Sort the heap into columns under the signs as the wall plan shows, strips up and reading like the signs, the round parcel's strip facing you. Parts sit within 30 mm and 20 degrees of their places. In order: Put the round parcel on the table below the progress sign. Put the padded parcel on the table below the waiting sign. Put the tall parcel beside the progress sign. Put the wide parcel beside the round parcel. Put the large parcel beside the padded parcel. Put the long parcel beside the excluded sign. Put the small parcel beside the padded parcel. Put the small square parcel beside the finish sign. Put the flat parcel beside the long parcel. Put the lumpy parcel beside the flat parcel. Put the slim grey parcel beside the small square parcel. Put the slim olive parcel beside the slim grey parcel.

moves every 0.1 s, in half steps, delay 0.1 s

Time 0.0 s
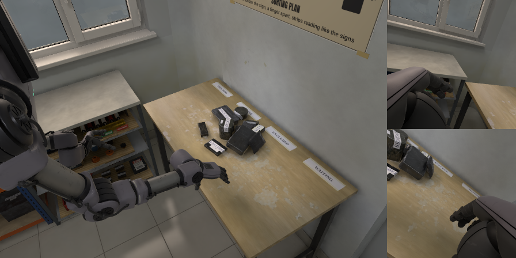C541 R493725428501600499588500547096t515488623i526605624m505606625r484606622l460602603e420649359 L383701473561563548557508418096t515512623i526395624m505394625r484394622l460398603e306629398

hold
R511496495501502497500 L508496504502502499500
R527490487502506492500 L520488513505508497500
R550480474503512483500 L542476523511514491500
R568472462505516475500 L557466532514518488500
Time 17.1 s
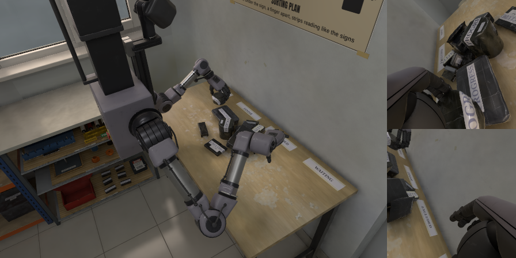C541 R561713457526595517537474589096t515488623i526605624m505606625r484606622l460602603e492714377 L507740600513598513428500569080t515499625i525404627m505405625r485407622l462407608e423720568

L381506552
L386510552500504500500
L386516552500504500500
R500500500 L387518551498504501500
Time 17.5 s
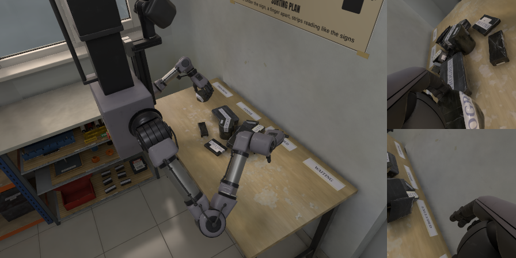C541 R561713457526595517537474589096t515488623i526605624m505606625r484606622l460602603e492714377 L482741610513598513430500571080t515499625i525404627m505405625r485407622l462407608e393713583

L387522551
L391526548500502500500
L405538541500502500500
L430546532500502500500
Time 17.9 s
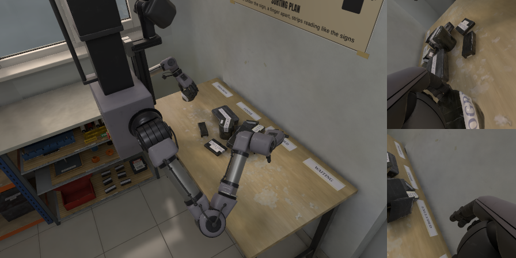C541 R561713457526595517537474589096t515488623i526605624m505606625r484606622l460602603e492714377 L459746620513598512431500572080t515499625i525404627m505405625r485407622l462407608e369695591

L465552516
L489552505
L499546498
L500532500
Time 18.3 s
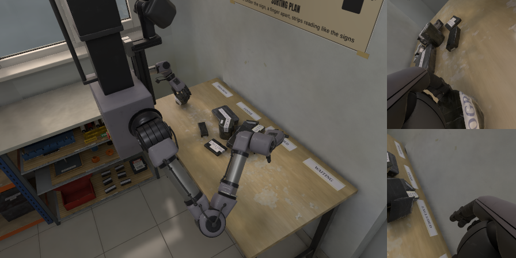C541 R561713457526595517537474589096t515488623i526605624m505606625r484606622l460602603e492714377 L452757623513598512431501573080t515499625i525404627m505405625r485407622l462407608e369699588

L501516502
hold
hold
hold
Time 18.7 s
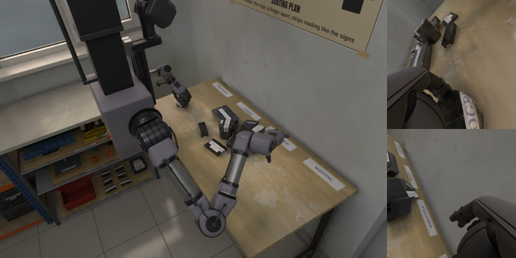C541 R561713457526595517537474589096t515488623i526605624m505606625r484606622l460602603e492714378 L452760623513598512431500573080t515499625i525404627m505405625r485407622l462407608e370701588

Lt500491501i500503501m500506500
Lt500499500i500501500m500501500
Lt500501500i500500501m500499500r500499500l500499500
Li500499500
Lt500500501m500499500r500498500l500499499
Li500499500m500498500r500498500l500498499
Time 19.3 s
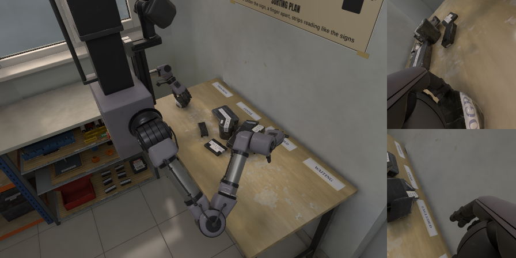C541 R561713457526595517537474589096t515488623i526605624m505606625r484606622l460602603e492714377 L452760623513598512431500573085t515502625i525402626m505403625r485406622l462407608e370700588

Lt500504500i500497499m500495500r499494500l499495498
Lt501507498i501495498m500494500r499492500l498493497
L500502500t501508498i501494498l498493497
Li501492497l499496498
